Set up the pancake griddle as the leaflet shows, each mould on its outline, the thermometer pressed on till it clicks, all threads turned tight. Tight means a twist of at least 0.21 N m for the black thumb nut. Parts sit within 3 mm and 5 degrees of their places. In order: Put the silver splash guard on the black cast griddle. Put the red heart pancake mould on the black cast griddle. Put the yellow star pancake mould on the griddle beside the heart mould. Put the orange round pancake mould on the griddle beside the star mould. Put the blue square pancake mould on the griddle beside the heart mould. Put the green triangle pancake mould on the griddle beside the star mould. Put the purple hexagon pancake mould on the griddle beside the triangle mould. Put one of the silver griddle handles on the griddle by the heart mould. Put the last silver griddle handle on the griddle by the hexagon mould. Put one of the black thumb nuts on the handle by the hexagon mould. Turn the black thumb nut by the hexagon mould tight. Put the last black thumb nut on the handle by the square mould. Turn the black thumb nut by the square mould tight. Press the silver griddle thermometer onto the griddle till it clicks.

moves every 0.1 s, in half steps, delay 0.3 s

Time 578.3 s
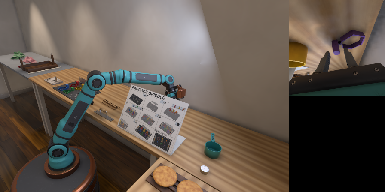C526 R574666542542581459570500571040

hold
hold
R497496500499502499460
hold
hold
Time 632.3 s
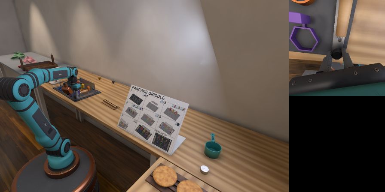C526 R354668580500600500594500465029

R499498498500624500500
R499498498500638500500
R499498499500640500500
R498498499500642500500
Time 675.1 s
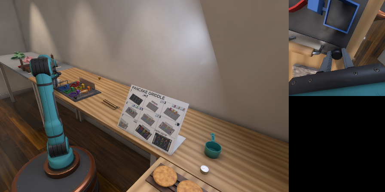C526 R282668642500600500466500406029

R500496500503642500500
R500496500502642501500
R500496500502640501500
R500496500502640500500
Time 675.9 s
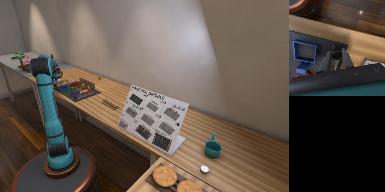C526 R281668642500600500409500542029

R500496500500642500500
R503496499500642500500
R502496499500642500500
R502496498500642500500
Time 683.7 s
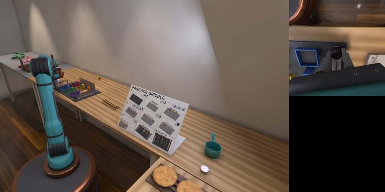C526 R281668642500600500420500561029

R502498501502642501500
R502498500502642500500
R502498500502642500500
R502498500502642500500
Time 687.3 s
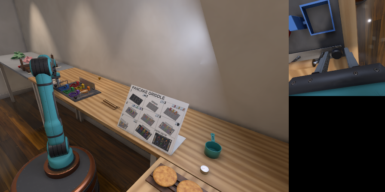C526 R282668642500600500456500410044

R500496498500358500500
R500498498500358500500
R501498498500358500500
R501498498500358500500
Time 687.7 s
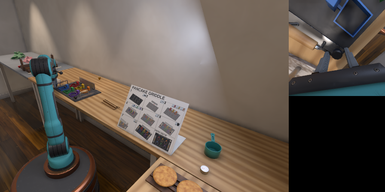C526 R282668642500600501537500407044

R500498497500358500500
R501498497502358499500
R499498498501384497500
R500496498500428498500
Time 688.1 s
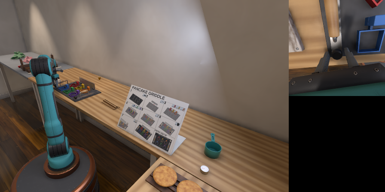C526 R282668642499600500594501465044

hold
R500496498500492500500
hold
hold
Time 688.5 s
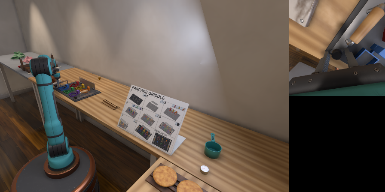C526 R281668643500600500599500517044

R501498496500500500460
R501498496500500500460
R501498496500500500460
hold
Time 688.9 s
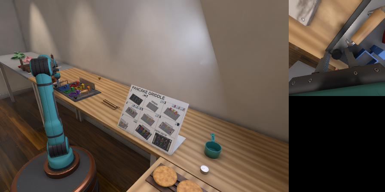C526 R281668643500600500598500517040

R500498498500508500500
R500498498500548500500
R500498498500592500500
R500498498500626500500
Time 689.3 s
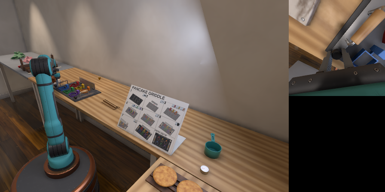C526 R281668642500600500599500517029

R500498498500638502500
R500498498500640502500
R499498498501640502500
R500498497501642502500
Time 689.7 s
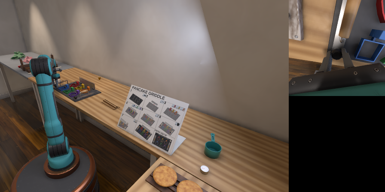C526 R282668642500600500590500456029

R500498497502642501500
R499498497502642501500
R499498498501642502500
R498498498502642502500
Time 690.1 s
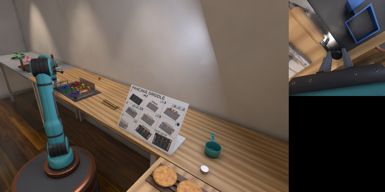C526 R282668642500600500528500404029

R498498500502642502500
R498498501501642502500
R500498500501642502500
R500498500501642501500
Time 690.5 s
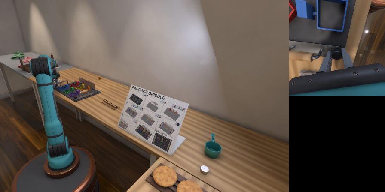C526 R282668642500600500448500415029

R500498500502642501500
R500498500502642501500
R500498500502642500500
R500498500502642500500
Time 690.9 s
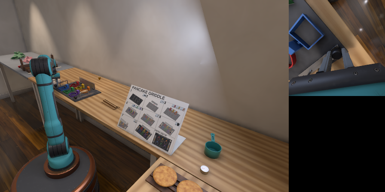C526 R282668642500600500402500482029

R500498500502642500500
R500498500502642499500
R500498500500642500500
R502498501500642500500
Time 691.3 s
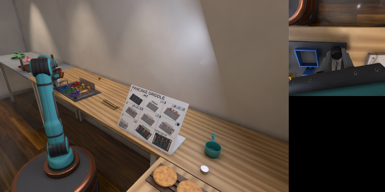C526 R281668642500600500420500561029

R502498501500642500500
R502498499500642500500
R502498498500642500500
R502498498500642500500
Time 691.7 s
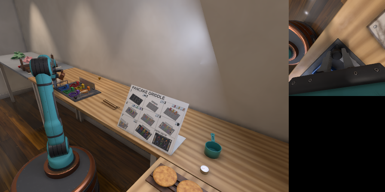C526 R281668642500600500492500600029

R502498499500634500500
R502498499500594500500
R501498499500550500500
hold
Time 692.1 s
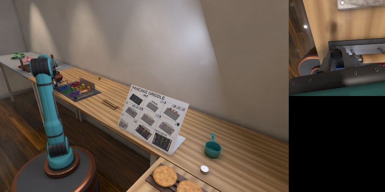C526 R281668642500600500568500574029

hold
hold
hold
R501498498500500500515
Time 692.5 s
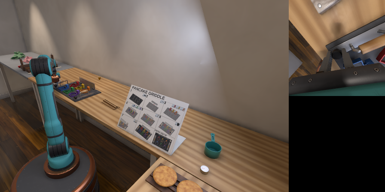C526 R281668642500600500582500557029

hold
hold
hold
R501496496500474500500
R501496496500432500500
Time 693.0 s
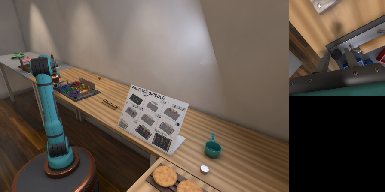C526 R282668643500600500582500557044

R500496497500392500500
R500496497501370499500
R500498497502362499500
R501498497502362499500
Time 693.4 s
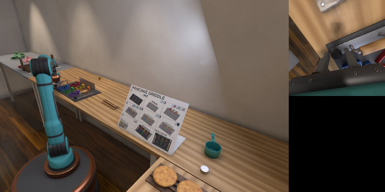C526 R282668642500600500568500573044

R501498498500362500500
R500496498500362500500
R500496498500362500500
R501496498502362501500
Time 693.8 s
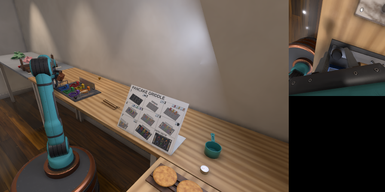C526 R282668642500600500495500600044

R501498498502362501500
R500498497500362500500
R501498497502362499500
R501498497502362499500
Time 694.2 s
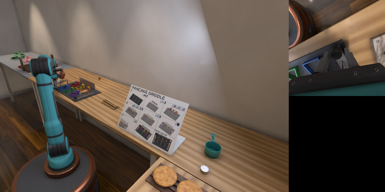C526 R281668643500600500424500565044

R502496498502362500500
R500496496500362500500
R500496498500362500500
R501498498500362500500
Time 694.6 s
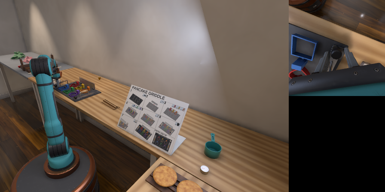C526 R282668642500600501401500489044

R501498498500362500500
R500498497500362500500
R501496497500362500500
R501496497500362500500
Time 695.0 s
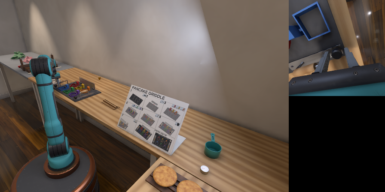C526 R282668643500600501440500420044

R500496498500386500500
R500498498500428500500
hold
hold
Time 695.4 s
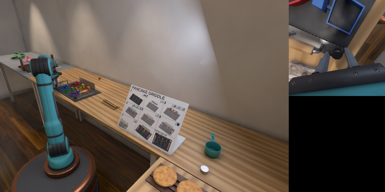C526 R282668642500600501516501401044

hold
hold
R501496498500500500460
R501496498500500500460
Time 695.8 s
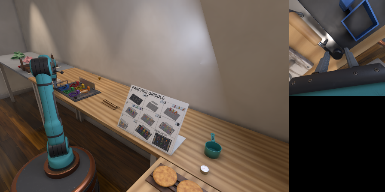C526 R282668643500600500537500407044

R501496498500500500467
hold
R499496497502508501500
R499496497500544500500
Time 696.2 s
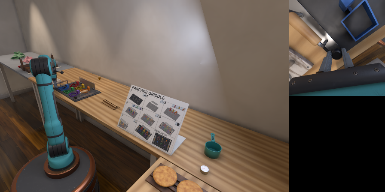C526 R282668642500600500537500407029

R499498497500586500500
R501498498500618500500
R500498498500630500500
R500498498500634500500
R500498500500634500500
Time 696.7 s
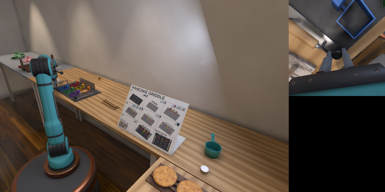C526 R282668642500600500509500400029

R500498500500634500500
R500496500500634500500
R500496500500634500500
R500498500502634501500
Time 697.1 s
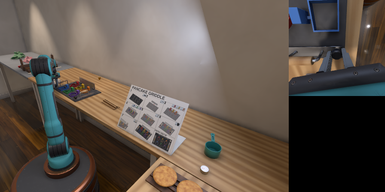C526 R282668642500600500436500423029

R500498500502634501500
R500498500502634502500
R500498500502634502500
R500496500500634502500
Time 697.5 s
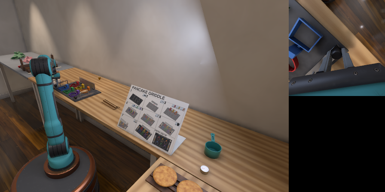C526 R282668642500600500400500490029

R500498500501634502500
R500498500501634502500
R500498500501634501500
R500498500502628501500
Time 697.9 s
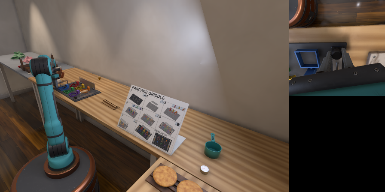C526 R281668642500600500423500563029

R500498500502592501500
hold
R500498498500520500500
hold
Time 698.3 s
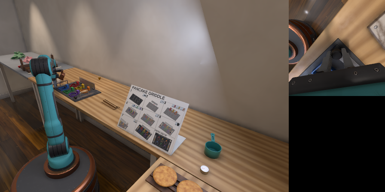C526 R282668642500600500486500599029

hold
hold
R500498500500504500534
hold
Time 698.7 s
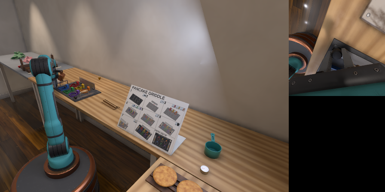C526 R282668642500600500499500600029

hold
R500496496
R500480496
R500452496
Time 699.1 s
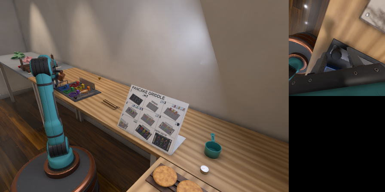C526 R282668643500600500500500600063

R516434482
R542434456502498500500
R569450427
R588470408
